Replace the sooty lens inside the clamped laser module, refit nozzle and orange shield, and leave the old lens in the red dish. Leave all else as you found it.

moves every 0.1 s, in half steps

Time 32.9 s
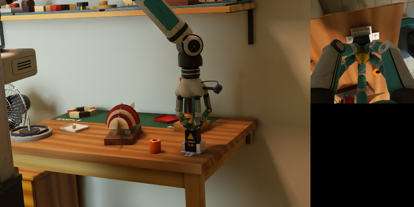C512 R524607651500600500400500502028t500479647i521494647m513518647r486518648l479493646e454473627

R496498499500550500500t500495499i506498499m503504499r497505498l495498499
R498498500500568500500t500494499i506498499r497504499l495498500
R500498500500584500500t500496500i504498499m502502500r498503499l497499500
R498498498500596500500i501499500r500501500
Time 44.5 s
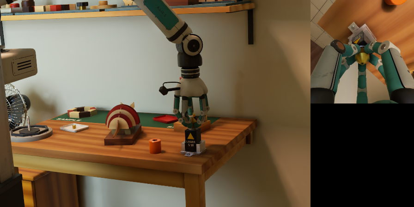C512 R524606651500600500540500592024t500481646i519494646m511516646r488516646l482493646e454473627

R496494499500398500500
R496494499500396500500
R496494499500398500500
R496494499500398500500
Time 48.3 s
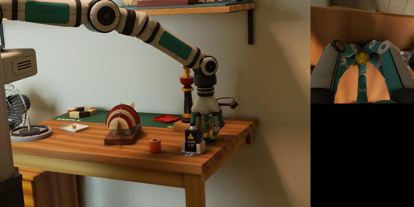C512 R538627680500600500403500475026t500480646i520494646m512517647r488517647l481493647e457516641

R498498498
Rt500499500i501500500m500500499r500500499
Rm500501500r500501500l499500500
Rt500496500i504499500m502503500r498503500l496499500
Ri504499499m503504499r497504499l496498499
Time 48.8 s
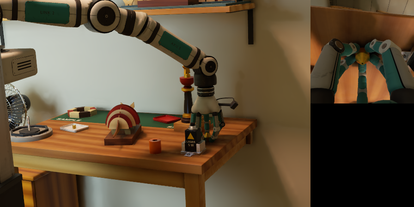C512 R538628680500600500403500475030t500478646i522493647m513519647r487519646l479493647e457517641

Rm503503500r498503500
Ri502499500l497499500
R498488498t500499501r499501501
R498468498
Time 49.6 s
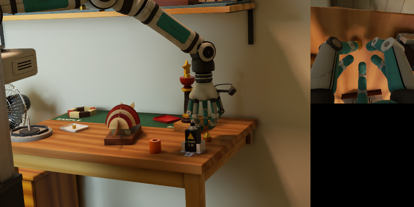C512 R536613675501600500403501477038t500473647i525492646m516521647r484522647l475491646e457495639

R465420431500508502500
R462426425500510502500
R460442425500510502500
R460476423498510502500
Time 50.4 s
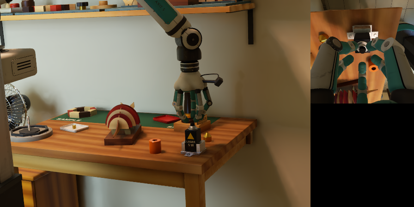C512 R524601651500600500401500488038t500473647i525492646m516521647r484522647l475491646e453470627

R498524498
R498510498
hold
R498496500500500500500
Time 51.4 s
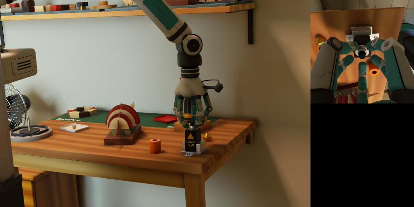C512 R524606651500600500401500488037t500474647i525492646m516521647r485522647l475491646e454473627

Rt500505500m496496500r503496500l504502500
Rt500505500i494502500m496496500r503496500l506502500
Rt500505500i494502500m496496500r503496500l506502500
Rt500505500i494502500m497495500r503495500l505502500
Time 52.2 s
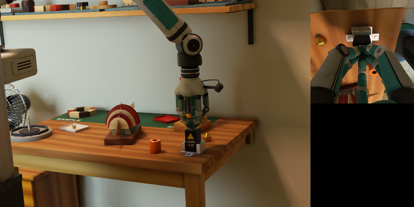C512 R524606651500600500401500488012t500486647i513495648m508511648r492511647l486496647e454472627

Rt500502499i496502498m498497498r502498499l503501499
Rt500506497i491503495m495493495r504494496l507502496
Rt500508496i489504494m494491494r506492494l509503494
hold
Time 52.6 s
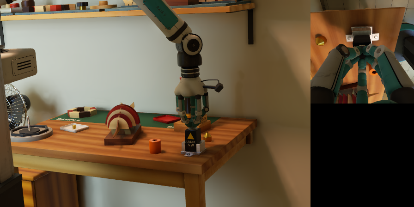C512 R524606651500600500401500488010t500487647i513496647m508510647r492510647l488496647e454472627

hold
R498488498i490503495
R496476501
R495458505500502498500
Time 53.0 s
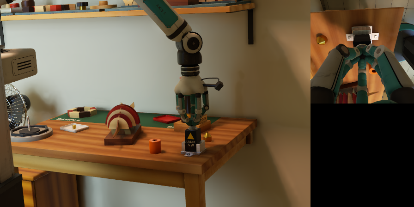C512 R524604651500600500401500488009t500487646i512496647m508510647r493510647l488496647e453471627

R490446516501504496500
R480448542506508489500
R468456570509514482500
R461472589513520478500
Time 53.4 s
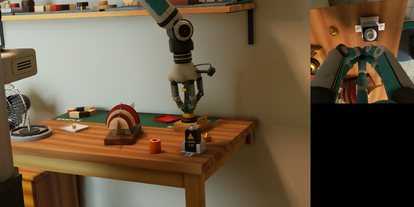C512 R520594660508600504400508495009t500487646i512496647m508510647r493510647l488496647e446461630

R461488597517522477500
R461498597519522481500
R461500597522522484500
R458500596523522490500
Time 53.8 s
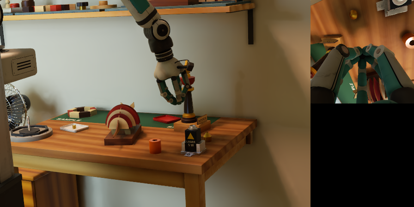C512 R514592679523597513403521511009t500487646i512496647m508510647r493510647l488496647e438456638

R456500596521524495500
R454500596520526499500
R454502596519526505500
R460504595518528509500
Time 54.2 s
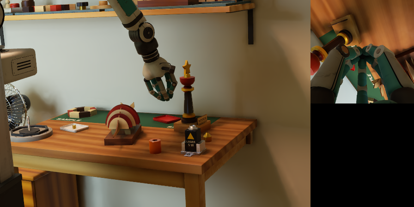C512 R503593704529593523408520535009t500487646i512496647m508510647r493510647l488496647e433457647

R466510596518530511500
R475516599518530509500
R485522599519528507500
R497528600521526505500
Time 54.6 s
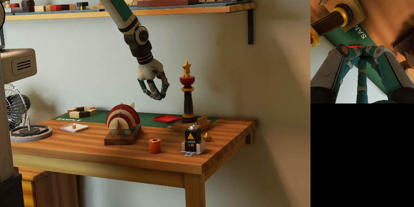C512 R498597726528591529418507557009t500487646i512496647m508510647r493510647l488496647e431465657

R507532598521526505500t500507496i489503494m493491494r506491494l509503495
R513534595523524505500t500508496i488504493m493489493r507490493l510504494
R517536593523524505500t500509495i487504492m492488492r508489492l512504493
R516538591523524503500
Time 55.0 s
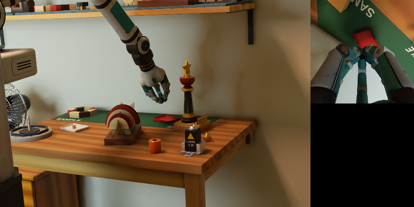C512 R500605748531587537430494571009t500487646i512496647m507510647r493510647l488496647e432481666

R516540587521522503500m492489492r508490492
R512542567517516503500i488504493
R510538541512510502500
R505520517508506501500
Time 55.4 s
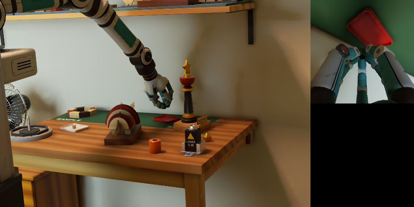C512 R503614763534584543440484578009t500487646i512496647m507510647r493510646l488496647e432500672

hold
hold
hold
hold
hold
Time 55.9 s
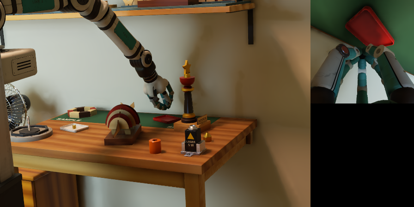C512 R503615764534583544441482579009t500487646i512496647m507510647r493510646l488496647e432501672

R502500498
hold
hold
R500498498
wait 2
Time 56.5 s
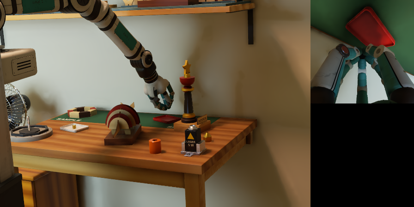C512 R504615764534583544441482579009t500487646i512496647m507510647r493510646l488496647e432502672

R504522499
R508544499
R506548499
R502532500
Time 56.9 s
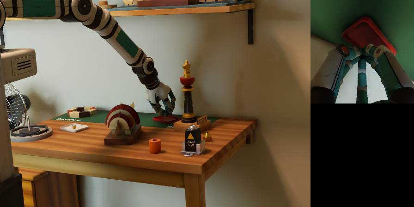C512 R505622764534583544441482579009t500487646i512496647m507510647r493510646l488496647e432510672

R498516498
hold
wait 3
Rt500507497i491503495m495491495r506492495l509503495
Rt500502499i497501499m498497499r502497499l503501499
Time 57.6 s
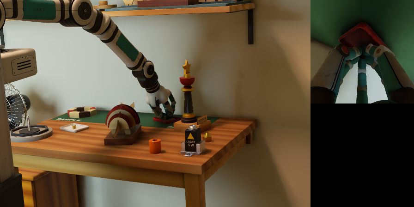C512 R505625764534583544441482579009t500487646i512496647m507510647r493510646l488496647e432512672

Rt500499500i501500500m500501500r500501500l499500500
hold
Rt500499499m500500499r500501499l499500499
Ri501500499m501500499r499501499
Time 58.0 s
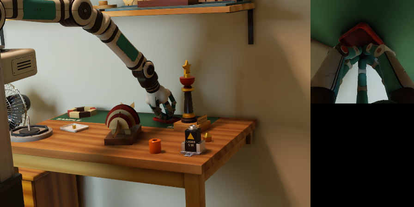C512 R505625764534583544441482579012t500486647i513495647m508511647r492511647l487496647e432512672

Rt500497500i503499500m502502500r498502500l497499500
Rt500494500i507498499m504506499r496505500l494498500
Rt500495500i507498499r497504500l495498500
Ri507498500m502503500l497499500
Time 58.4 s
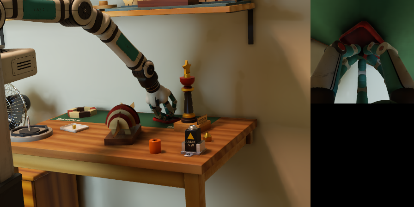C512 R505625764534583544441482579022t500481646i516495645m511515646r489515646l482494646e432512672

R497496496i507498501
R496478499i507498502
R489460508500498498500
R467452536502494498500i500500501
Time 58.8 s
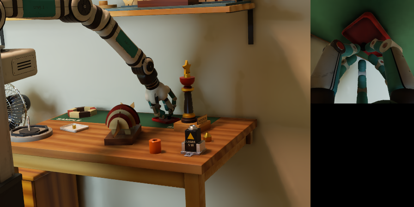C512 R505622765534583544441482579024t500480646i522493646m512516647r488516646l481494646e432508672

R441460562504488497500i497501500
R427472576504486497500
R421478579504486497500i497501500
R414482572502484500500
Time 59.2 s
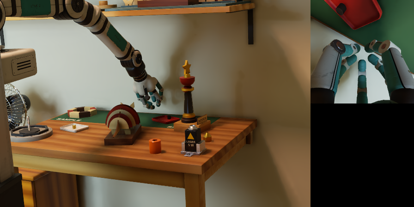C512 R490614781531581549433482572024t500480646i520493647m512516647r488516646l481494646e424507677

R406486557500484500500
R397490530498486502500
R391494503494486503500
R395494474489486506500
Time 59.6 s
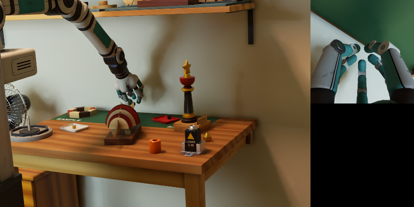C512 R467612789525583551426483565024t500480646i519494647m512516647r488516646l481494646e416501682

R400498453483488509500
R404498442479490509500
R405496436475492510500
R408494431474490512500
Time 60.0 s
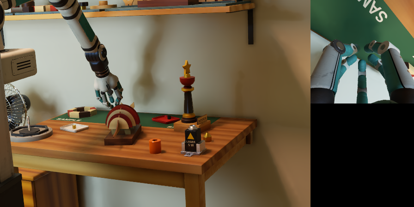C512 R448612779517589542422487561024t500480646i519494647m512516647r488516646l481494646e408486682

R410494429472490513500
R412494429469490511500
R412494429467490511500
R414496428467488511500
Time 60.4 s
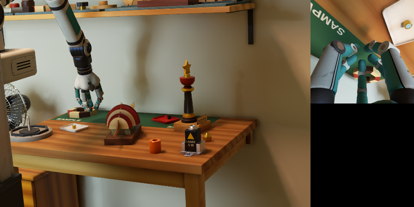C512 R425611761506598520418494557024t500480646i519494647m512516647r488516646l481494646e401476681

R418500432469488509500
R434508443475490508500
R453518459481494505500
R479514479
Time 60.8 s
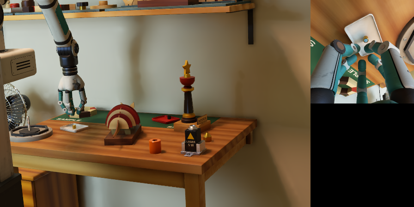C512 R411613750501600503414499551024t500480646i519494647m512516647r488516646l481494646e395474681

R495504493496498503500
hold
R502498498500500500500
hold
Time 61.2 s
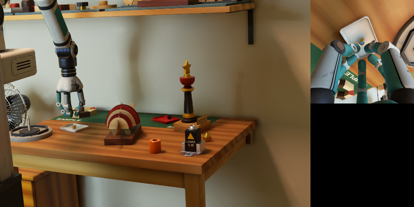C512 R410614748500600500414500551024t500480646i519494647m512516647r488516646l481494646e395475682

hold
R505526491t500499500i502500500m501501500r499502500l498500500
R510552484500502500500
R508554487
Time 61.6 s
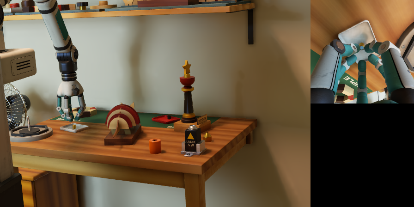C512 R410620747500600500414500551026t500479646i520494647m512517647r487517646l480494646e396479683

R503538495
R502520498
hold
hold
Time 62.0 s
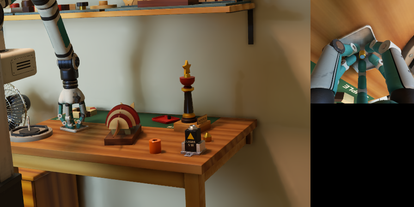C512 R411626746500600500414500551027t500479646i521494647m513517647r487518646l480494646e396483685

hold
R500498498t500503500i496501500m498497500r502498500l503501500
Rt500504500i495501500m497496500r503497500l505501500
Rt500504500i495501500m497496500r503497500
Rt500504500i494502500m497495500r503496500l505501500
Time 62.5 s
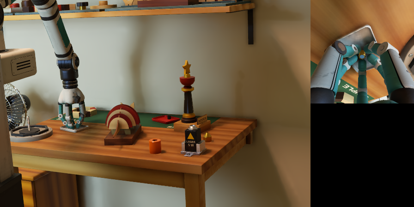C512 R411626746500600500414500551020t500482646i517495647m510514647r489515646l483495647e396483685

Rt500504500i494502500m497495500r502496500l505502500
Rt500504500i494502499m496495499r502496500l505502500
Rt500504500i494502499m496495499r503496500l505502500
Rt500505500i499500499m499499499r503496500l501500499
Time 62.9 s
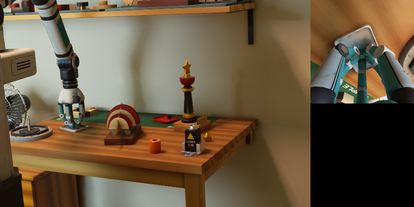C512 R411626746500600500414500551012t500486647i512496647m508511648r491512647l487496648e396483684

Rt500502499i495501497m497496497r502497498l505502497
Rt500505497i491503494m494492494r505493495l510503494
Rt500507495i486505492m491488492r507490492l514505492
Rt500508495
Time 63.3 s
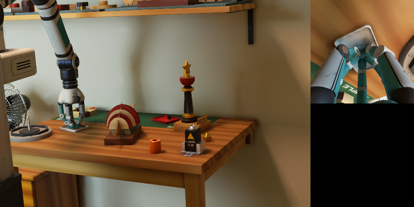C512 R411626746500600500414500551010t500487647i511496647m508510647r492511647l487496647e396483685

R502486498
R503464495
R514440486504496499500i488504493
R529424467510492498500
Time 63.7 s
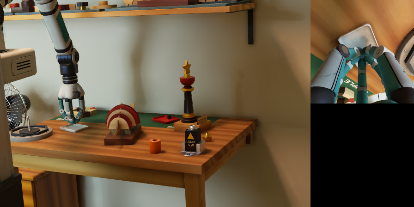C512 R411621746501600500414500551009t500488646i511497647m507510647r492511646l488496647e397476682

R547420448514488496500
R557424436517486493500
R562432432517484491500
R564436431515484490500
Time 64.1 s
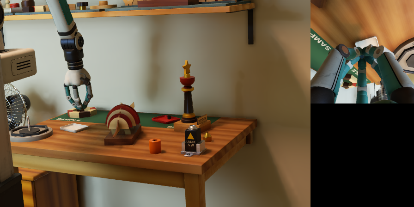C512 R422604735504599512410498543009t500488646i511497647m507510647r492511646l488496647e401457669

R566440431510484488500
R568444429506484487500
R572450428502482490500
R576454427496480490500
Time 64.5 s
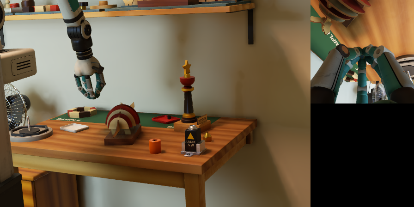C512 R436592720510597520405504530009t500488646i511497647m507510647r492511646l488496647e405445655

R580464427493480493500
R582474426491484493500
R584486426493486493500
R586494428495490493500
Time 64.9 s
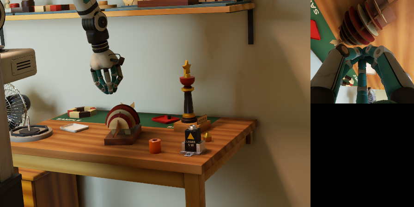C512 R456585703513598517402510516009t500488646i511497647m507510647r492511646l488496647e412440645

R586502430497494492500
R586508430496494490500
R588510430496496490500
R586512430497496492500
